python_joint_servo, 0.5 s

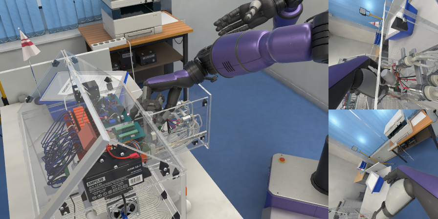R joints 48 20 -34 144 22 -96 140, 660 -35 445, 45 88 -14, 78 -46 -41, 168, tips 26 -19 216, 37 182 218, 7 183 219, -22 184 213, -49 181 180. L joints -34 129 24 112 45 -57 59, 831 659 279, 16 60 -78, -99 9 -13, 26, tips 26 -71 217, 37 -174 220, 10 -71 112, -17 -66 103, -37 -66 95. Torso joints 411. Camera 415 1560 1050, 30 -76 -58, -94 -34 -4
right.servo_j([0.834, 0.353, -0.601, 2.514, 0.377, -1.684, 2.441])
right.gripper.move(0.168)
right.move_thumb(0.026, -0.019, 0.216)
right.move_index(0.037, 0.182, 0.218)
right.move_middle(0.007, 0.183, 0.219)
right.move_ring(-0.022, 0.184, 0.213)
right.move_little(-0.049, 0.181, 0.180)
left.servo_j([-0.596, 2.252, 0.419, 1.949, 0.785, -0.993, 1.026])
left.gripper.move(0.026)
left.move_thumb(0.026, -0.071, 0.217)
left.move_index(0.037, -0.174, 0.220)
left.move_middle(0.010, -0.071, 0.112)
left.move_ring(-0.017, -0.066, 0.103)
left.move_little(-0.037, -0.066, 0.095)
torso.move(0.411)

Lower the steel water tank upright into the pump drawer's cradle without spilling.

right.servo_j([0.834, 0.353, -0.600, 2.515, 0.377, -1.684, 2.442])
right.move_thumb(0.026, -0.018, 0.216)
left.servo_j([-0.581, 2.253, 0.419, 1.951, 0.799, -0.994, 1.014])
left.gripper.move(0.024)
left.move_thumb(0.027, -0.071, 0.216)
left.move_index(0.036, -0.174, 0.220)
left.move_little(-0.036, -0.066, 0.096)
